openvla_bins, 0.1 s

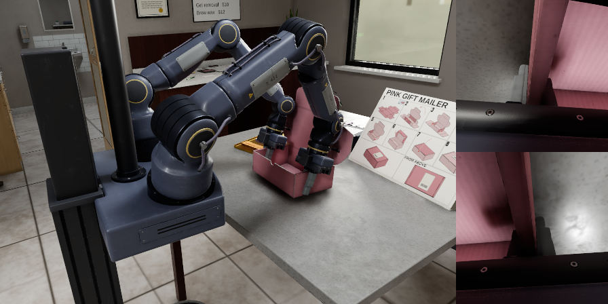R 236 117 1073, -28 94 19, 47 31 -83, 9. L 130 43 1263, -29 94 19, 47 31 -82, 9. Base. Camera 545, -4 -93 -37

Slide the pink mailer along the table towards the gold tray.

127 128 127 128 128 128 17 127 128 127 128 128 128 18 149 136 125
